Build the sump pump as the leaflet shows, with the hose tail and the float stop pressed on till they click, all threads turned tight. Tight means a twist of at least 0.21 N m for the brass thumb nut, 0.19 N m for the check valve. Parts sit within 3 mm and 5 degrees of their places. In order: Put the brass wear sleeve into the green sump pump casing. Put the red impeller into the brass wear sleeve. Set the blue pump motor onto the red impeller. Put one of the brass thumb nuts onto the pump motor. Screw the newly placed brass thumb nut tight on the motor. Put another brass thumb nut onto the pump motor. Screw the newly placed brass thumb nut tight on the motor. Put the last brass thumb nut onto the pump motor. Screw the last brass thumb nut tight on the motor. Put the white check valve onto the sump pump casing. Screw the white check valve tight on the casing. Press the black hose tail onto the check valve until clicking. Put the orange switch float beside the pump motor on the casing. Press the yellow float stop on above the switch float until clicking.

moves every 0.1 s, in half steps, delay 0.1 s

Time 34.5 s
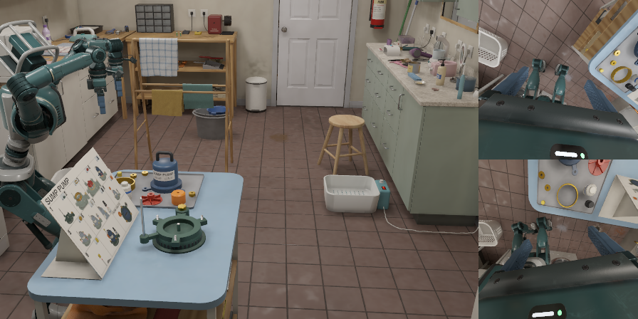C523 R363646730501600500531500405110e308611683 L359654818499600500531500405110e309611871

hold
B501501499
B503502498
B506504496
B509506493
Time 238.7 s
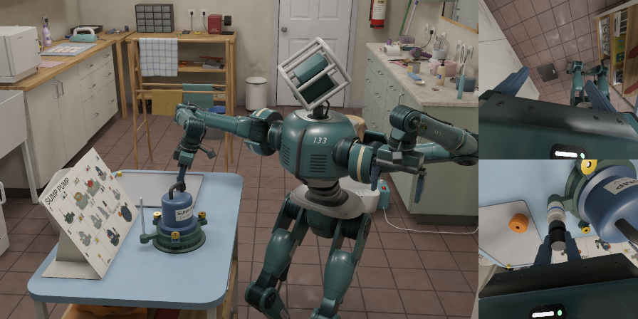C523 R446690652472596500500500400024e447650724 L606654553500600501420500560110e665632584

R499510502
R500510500
R500512500
R500512500
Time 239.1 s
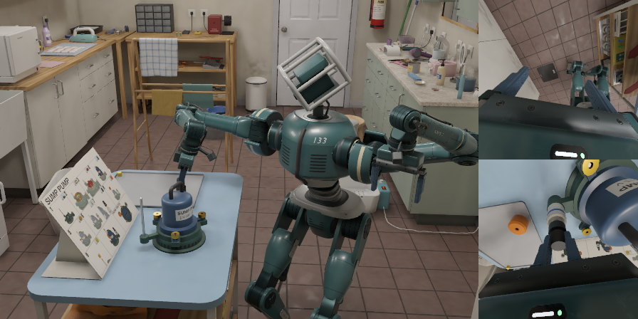C523 R447692652472596500500500400024e447651724 L606654553500600501420500560110e665632584

R500512500
R500512500
R500512500
R500514500
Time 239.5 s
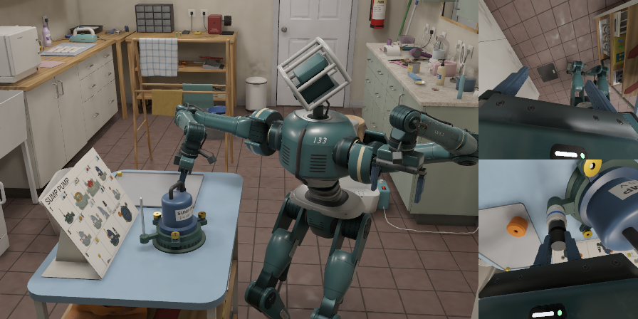C523 R447695652472596500500500400024e447652725 L606654553500600501420500560110e665632584

R500520500
R500524500
hold
hold
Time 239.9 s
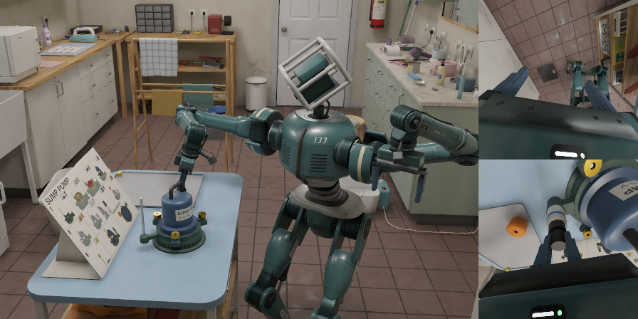C523 R447695652471596500500500400024e447652725 L606654553500600501420500560110e665632584

R500516500
R500508500
R500502500
R500496500
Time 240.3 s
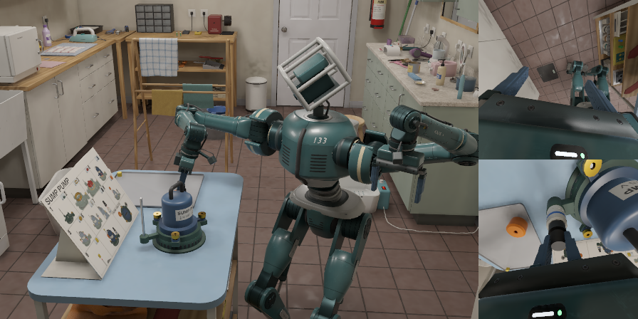C523 R447695652472596500500500400024e447652725 L606654553500600501420500560110e665632584

R500494500
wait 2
R500500500500500500500
hold
L500502500
hold
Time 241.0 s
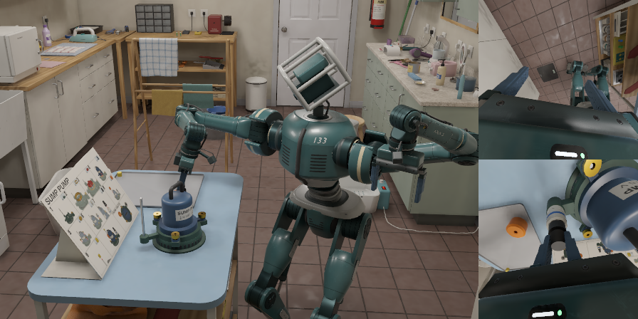C523 R447695652472596499500499400024e447652725 L606653553500600501420500560110e665632584

R500500500500500500516
hold
hold
hold
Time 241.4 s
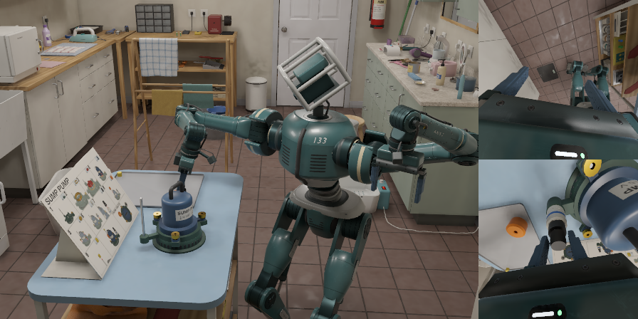C523 R447695652472596499500499400040e447652725 L606654553500600501420500560110e665632584

R500492500
R500474500503500499500
R496458502502500497500
R485452512501500491500
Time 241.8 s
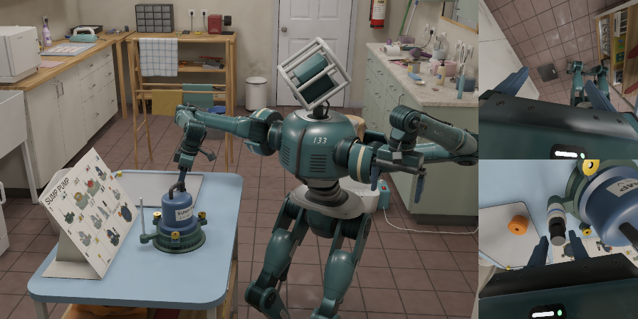C523 R447691652473596500500500400040e447651724 L606654553500600501420500560110e665632584

R469462527499504480534
R455494549498506464500
R453524569498508450500
R471542582498508443500
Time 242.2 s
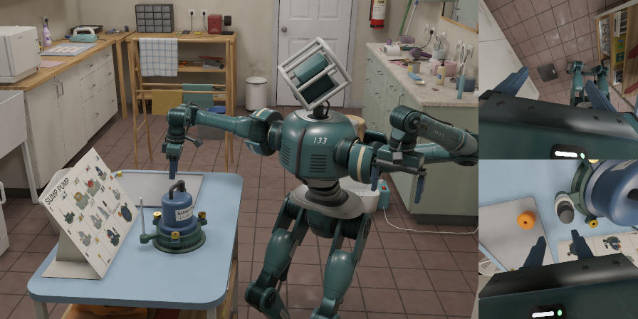C523 R440686658488599500498500400050e449652730 L606654553500600501420500560110e665632584

R493550585496508439500
R513556584494510441500
R524558575495510446500
R527558557496506456500
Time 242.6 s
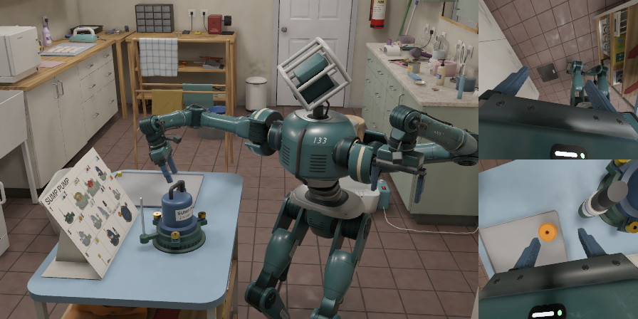C523 R438698678538593497490500400074e455658743 L606654553500600501420500560110e665632584

R523552537497504469500
R514542519498504482500
R505528506498502492500
R502514501
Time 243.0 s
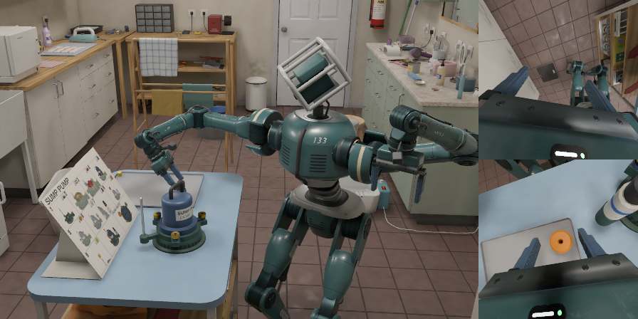C523 R442709685556582493487500401074e458660748 L606654553500600501420500560110e665632584

hold
R500500500500500500500
hold
R500504500
R501514498
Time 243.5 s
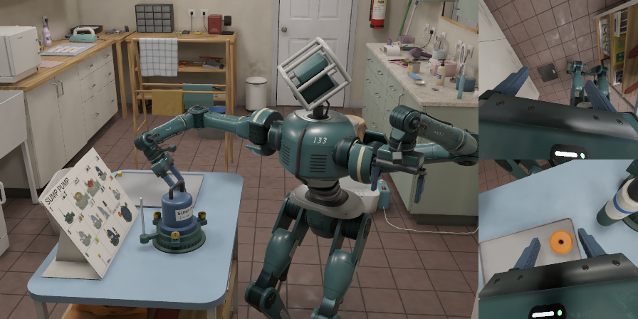C523 R442710685557582493487500401074e458661748 L606654553500600501420500560110e665632584

R501526498498502499500
R501538498
R500544500
R500542500
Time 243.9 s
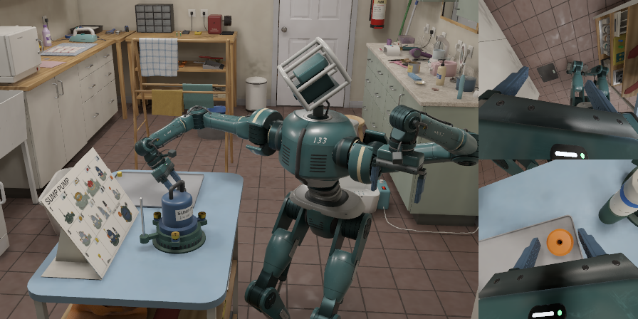C523 R442717685557582492486500401074e458661748 L606654553500600501420500560110e665632584

R500534500
R500526500
R500516500
hold
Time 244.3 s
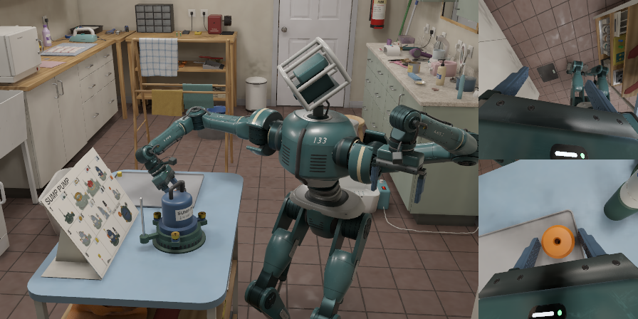C523 R442723685557582492486500401074e457661746 L606654553500600501420500560110e665632584

hold
R500500500500500500460
R500500500500500500460
R500500500500500500460
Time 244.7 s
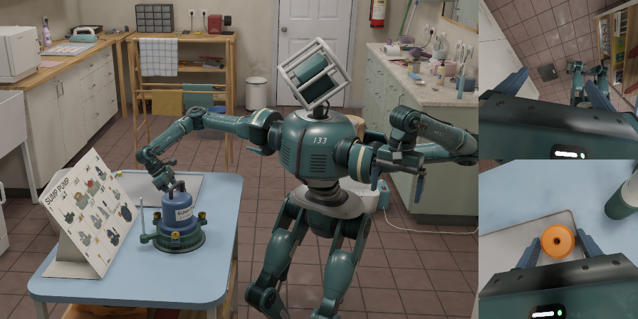C523 R442724685557582492486500401066e457661746 L606654553500600501420500560110e665632584

R500500500500500500460
R500500500500500500490
R500500500500500500490
R500500500500500500490
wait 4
R498486499
R498468496500502500500
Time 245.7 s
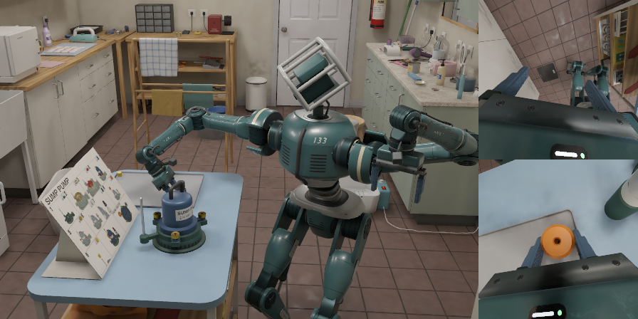C523 R442724685557582492486500401055e457661746 L606654553500600501420500560110e665632584

R495450482500508500500
R491438467500512500500
R483430447500516500500
R476430433500522500500
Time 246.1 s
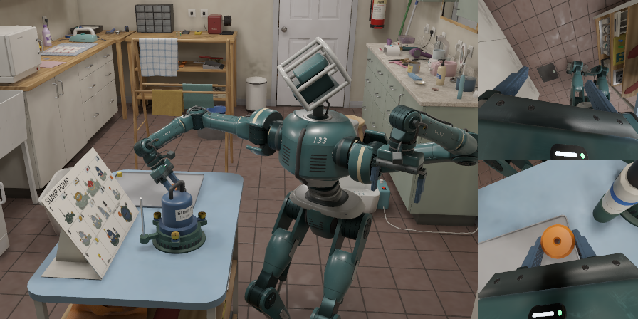C523 R441714681557582489481500402055e457661746 L606654553500600501420500560110e665632584

R475432423501526498500
R473436419500528500500e475482454 Le498500499
R472438416500530500500
R471440415500532500500
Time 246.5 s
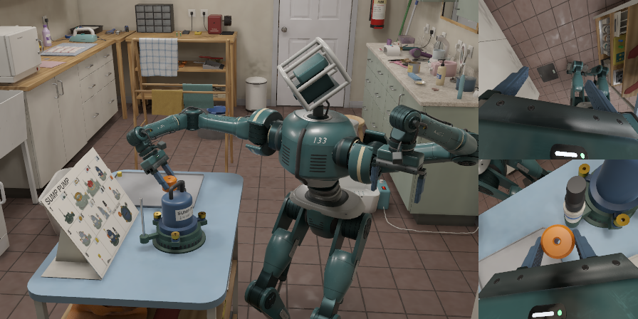C523 R436699665554582479463500407055e451658737 L606654553500600501420500560110e665632584

R472444416502534501500
R472444413499534502500
R470444412499532502500
R470448412500532500500
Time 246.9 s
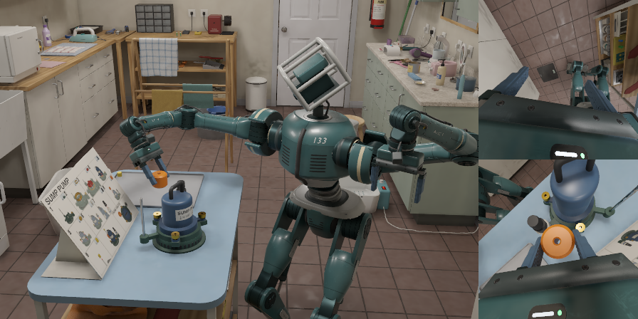C523 R430685646547582466441500419055e447654725 L606654553500600501420500560110e665632584

R471452410500532500500e491466436
R471456408499530502500
R473460404499526502500
R476472407499524502500
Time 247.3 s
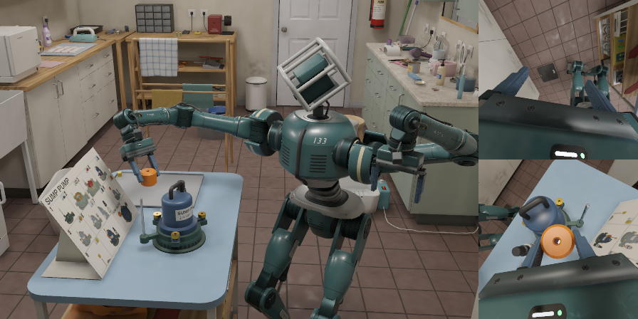C523 R424674626538582456424501435055e445647710 L606654553500600501420500560110e665632584

R485490415499520502500
R492506429500514500500
R499518451500510500500
R503522471
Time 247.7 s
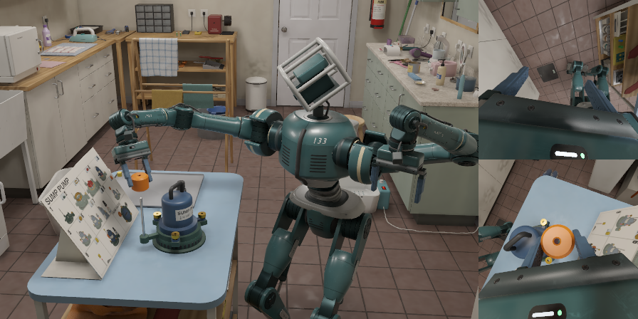C523 R421671607531582451415501447055e446644694 L606654553500600501420500560110e665632584

R503514488499502502500
hold
hold
hold
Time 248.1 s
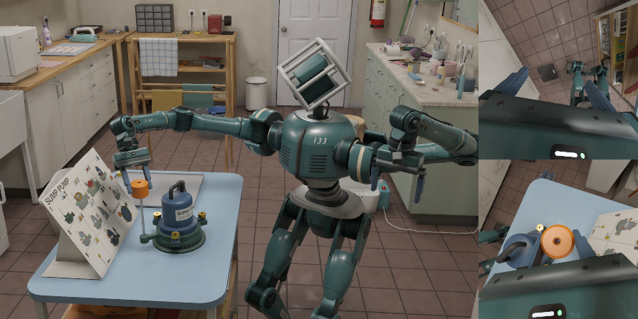C523 R422674603529582450414500450055e446645692 L606654553500600501420500560110e665632584

R502502501
R503504499
R503508499
R503510499
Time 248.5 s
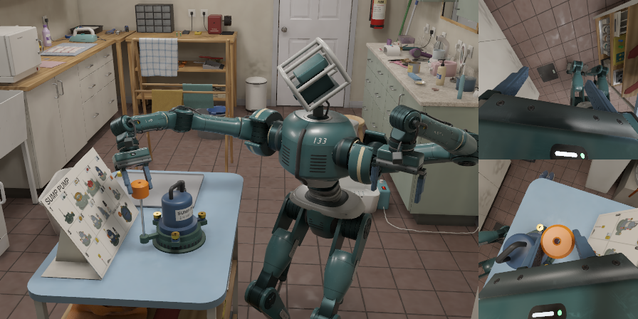C523 R422675603529582450414500450055e446645693 L606654553500600501420500560110e665632584

R500514500
R500516500
R500518500
R500520500
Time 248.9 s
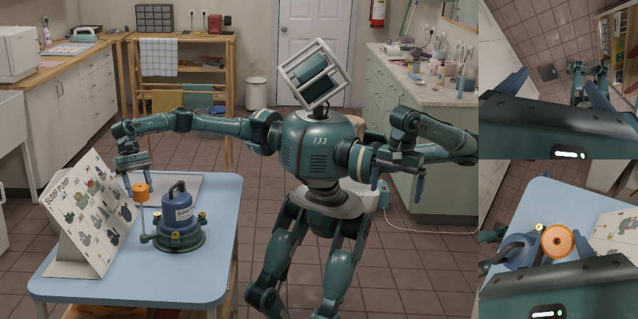C523 R422678603529582450414500450055e445646693 L606654553500600501420500560110e665632584

R500526500
R500534500
R500542500
R500548500
